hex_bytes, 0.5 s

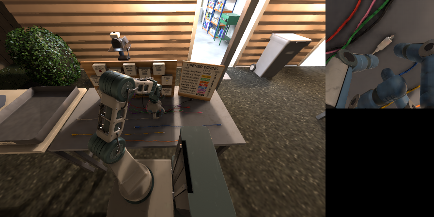R -64 671 531, -5 100 0, 5 0 -100, 13, tips 0 -16 157, 43 0 157, 0 16 157, 24 0 99. Base. Head -90 48. Camera 726, 0 74 67, 100 0 0

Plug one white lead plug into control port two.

8287649447FF7FD866EA9800800800800800800800800800800800800800800800800800
